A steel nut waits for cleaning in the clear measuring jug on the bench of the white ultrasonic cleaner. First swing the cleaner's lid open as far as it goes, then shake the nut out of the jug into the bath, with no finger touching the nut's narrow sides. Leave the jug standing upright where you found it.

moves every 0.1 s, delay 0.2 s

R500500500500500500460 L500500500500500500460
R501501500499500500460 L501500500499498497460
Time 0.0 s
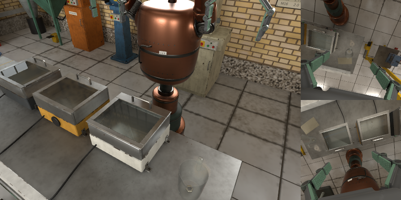C539 R458568465500600500415500552138e431521547 L562558396500600500585500448138e551514482

R501503500497501500460 L502501499497495491460
R502506500494502500460 L503502497495489482500
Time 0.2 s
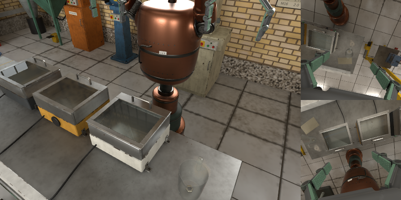C539 R458568465500600500415500552134e431521547 L563558396500600500585500448138e551514482

R502508500490503500460 L504503495492483472500
R503512500487503501460 L505503494490477463500e437530504
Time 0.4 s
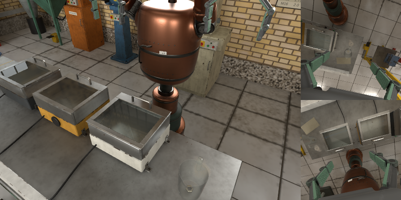C539 R458569465500600498415501553118e431521548 L563559395506600498587494452138e548514482

R504515499484504501460 L506504493488474457460e431542500
R506519499481505501460 L508504492486472453460e430554495
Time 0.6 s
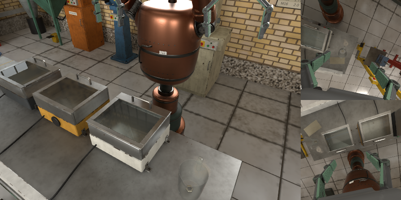C539 R459571465499600492416504554100e429520551 L564559394523597495589477462128e539518483

R508523499478507500460 L509504491484473451460e433565489
R510527499476507499460 L510504491483474449460e439575484
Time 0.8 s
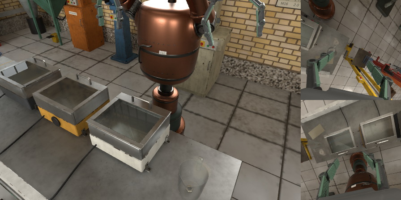C539 R459573465498599483417508556081e426519555 L565560393545589494586455477111e529525483

R511530500474508497460 L509503491483476448460e445590475
R511533501474508495500 L509503491483477447460e454607467
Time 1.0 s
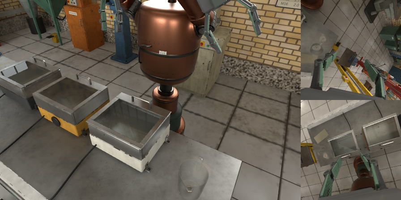C539 R461577464497596471419514558063e423519561 L567561392567574495574433493093e519535481

R512536502474508493500 L509504491483479447468e466622460
R513538502476506490500 L509506490483480446500e484631457
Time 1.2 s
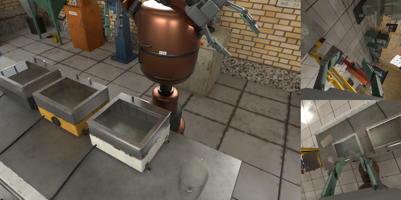C539 R462582464496591458422524558045e420519567 L568561391585553499553416508075e512549477

R514541503478505488500e487504518 L509507490484482445500e504633455
R514539503481502486500e487506517 L508508490485484446500e524627455
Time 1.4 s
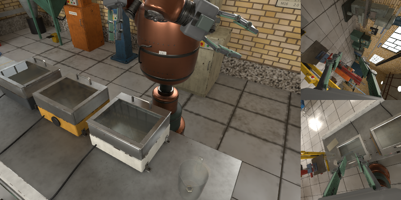C539 R464588464498585447426534558032e418519571 L570561389595529506527406521057e507567470

R514538503483501485500e488508511 L508509491487486447500e539617458
R513537502486499484500e490510506 L509511491489487449500e558611459
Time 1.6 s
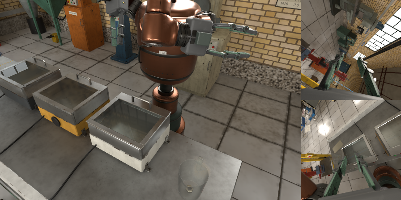C539 R466594464501578438429545555032e416519574 L572562388599503513499405530052e509586464

R514536500487499483500e493508498 L510513491490489449500e577607461
R515537499489499482500e495508490 L512518491492490448500e596604465
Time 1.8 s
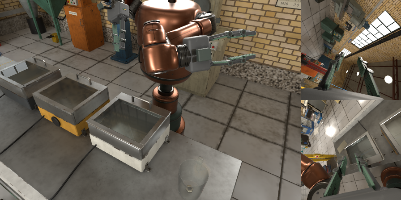C539 R467600465507572431433555550032e415521576 L573564386595479521472411536052e516603457

R517538497491501482500e491514480 L514530489497494445500e611607478
R519539496493504481500e481528471 L515542489504498444500e620607495
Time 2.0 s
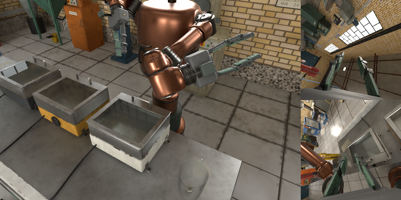C539 R469605464514566426438564546032e414522575 L574565385586457528449423538052e528618451

R520537495496507482500 L514557490514505450500e610615524
R520533494498511483500 L510567494523511457500e596616552
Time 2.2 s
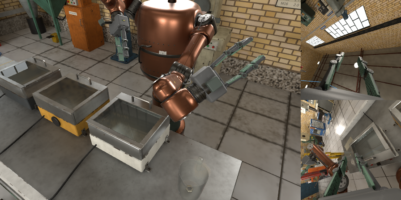C539 R472611464519562424445571544032e412525571 L577570383570435530429441537052e545634448

R520530494500514485500 L505575498533518467500e579615581
R520530495502519486500 L502579503540522474500e566607604
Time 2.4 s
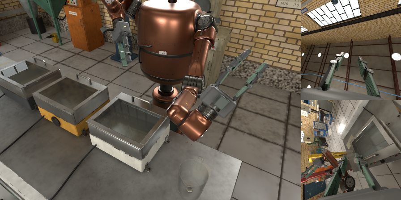C539 R475617463522559422454576545032e408531566 L579579381553418521417456535052e560651453

R521530496504522487500 L500582506545525480500e568593618
R521530497506524488500 L498583508548527483500e580572620
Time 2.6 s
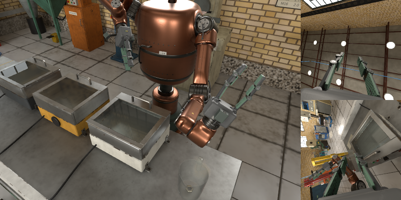C539 R478622462519558421463579549032e406537559 L579591381540408500415463536052e571668467

R520529498508525490500 L495584509549529485500e591549617
R519527499509525492500 L490583511549530485500e582531613
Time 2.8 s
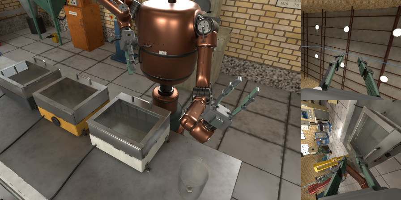C539 R481626461514559421475580555032e408541550 L579604381530409473416461538052e581681484

R517524500508523494500 L487577512545528486500
R514521501507520496500 L486568513539525487500
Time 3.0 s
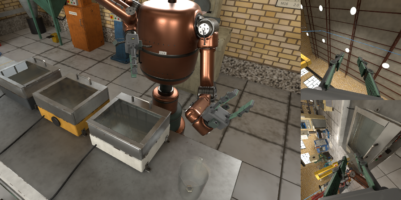C539 R484631461507562422487578561032e412543541 L579616382518417446419457540052e595687501

R511518501506518497500 L488558511533522488500e516507569
R508516501506516498500 L489551510529519489500
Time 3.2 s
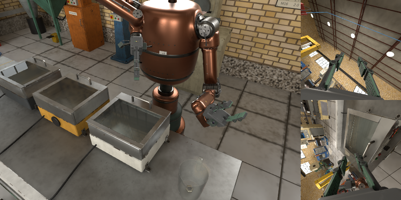C539 R486634461499565424496576565032e417544534 L577628384504431428422453541052e601690516

R508514501506515498500 L491546510526517489500e442511547
R509513501506513498500 L491545511524516489500e423509536
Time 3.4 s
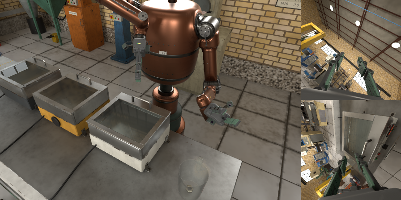C539 R488637461494568427503574568032e421545529 L575636385492444418423451541052e602691525

R508512501505513498500 L491547511523515489500e433504523
R507513501505514499500 L491553510525515487500
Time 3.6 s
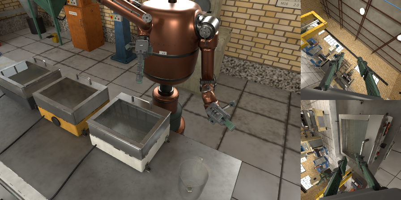C539 R489639461489570429509571569032e424546526 L574642387482455413424450542052e591693532

R510517501506517499500 L490565510528516482500e477500506
R513521502507520499500 L489579512531517476500e494500501
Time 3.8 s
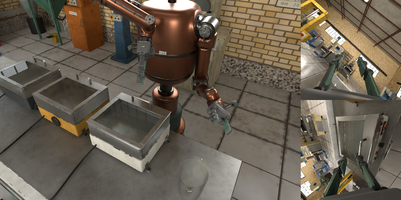C539 R490640461485572432515569570032e428547523 L572650389472467410424450541052e582693535

R513524502506521498500 L489590514528517468500e503500498
R512524503504520499500 L489593514522516463500
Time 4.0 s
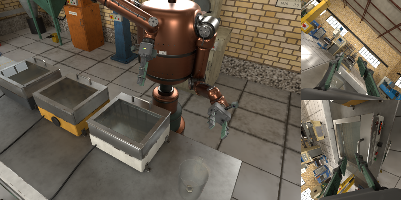C539 R492643461479574436522567571032e433549518 L570660390462484409422452541052e580693536

R509522502502517499500 L491588513509513460500
R508519502500513499500 L494578510498511462500
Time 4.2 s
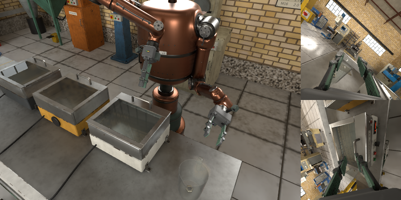C539 R494647461473576441530564570032e438552514 L569674392453504412418461542052e582693536

R506515501499509499500 L497560507491508469500
R504511501499506499500 L499542504489506478500
